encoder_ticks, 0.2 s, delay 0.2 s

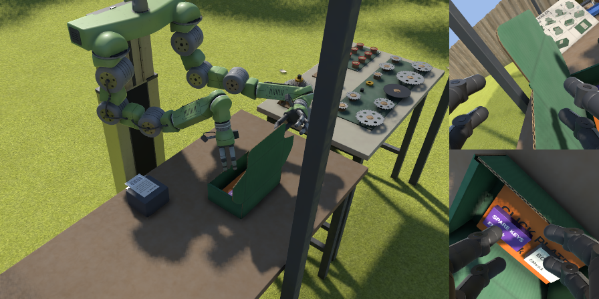R joints -24 -12 79 57 40 -140 -61, 533 -57 906, 31 -11 -94, -63 72 -29, 40, tips 18 -29 147, 18 28 147, -18 28 147, -18 -28 147. L joints 18 20 60 16 122 -110 6, 671 126 1028, 31 -95 -7, -78 -22 -58, 76, tips 18 46 146, 18 -46 147, -18 -46 146, -18 46 147. Torso joints 614. Base. Camera 1311 -1050 2002, -49 60 -63, 77 64 1
1774,1913,2948,2694,2507,453,1359,40,18,-29,147,18,28,147,-18,28,147,-18,-28,147,2252,2277,2732,2230,3431,800,2115,76,18,46,146,18,-46,147,-18,-46,146,-18,46,147,614,0,0,2048

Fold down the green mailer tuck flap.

1813,1821,2888,2897,2549,539,976,31,18,-25,146,18,24,146,-18,24,146,-18,-24,146,2252,2277,2732,2231,3430,801,2114,77,18,46,146,18,-47,147,-18,-46,146,-18,46,147,614,0,0,2048
